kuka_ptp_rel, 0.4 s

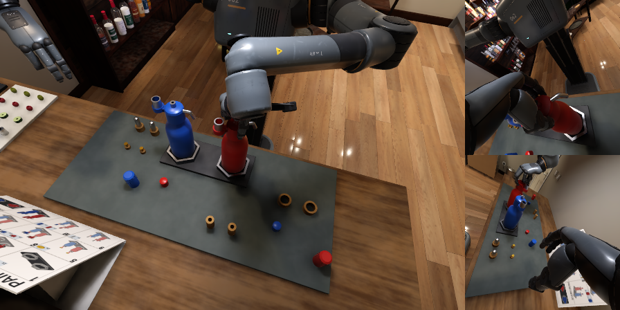R joints 93 102 -83 89 137 -75 -54, 531 -430 308, 0 0 -100, 51 86 0, 68, tips 17 4 123, 27 89 125, 6 89 124, -13 40 67. L joints 90 49 -71 86 136 -96 -91, 509 60 233, 1 -1 -100, 88 48 0, 45, tips 17 -15 124, 26 -75 125, 6 -76 124, -14 -43 56. Torso joints 720. Base. Camera 910 147 704, -54 -13 -83, -28 96 4

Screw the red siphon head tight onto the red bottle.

R: GRIP(67.8)
L: PTP_REL {A1 1.58, A2 -6.80, A3 -0.46, A4 -4.92, A5 -3.31, A6 -11.97, A7 -17.32}
L: GRIP(30.1)
